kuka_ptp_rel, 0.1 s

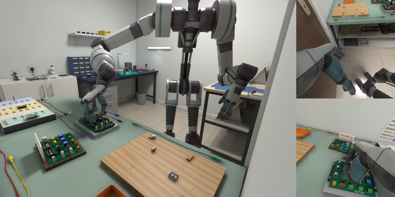R joints -12 68 -10 117 18 -52 98, 504 -480 57, 23 25 -94, 73 -68 0, 0, tips 24 46 133, 27 70 136, 9 55 79. L joints -22 19 5 138 37 -91 10, 256 187 50, -40 -26 -88, -91 25 34, 119, tips 21 14 152, 30 -130 154, 6 -130 154. Torso joints 570. Base. Camera 1132 -182 376, -95 -8 -31, -9 100 2

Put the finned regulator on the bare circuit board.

R: PTP_REL {A1 0.34, A2 -0.49, A3 -0.35, A4 -0.33, A5 -0.26, A6 0.05, A7 -0.26}
R: GRIP(0.3)
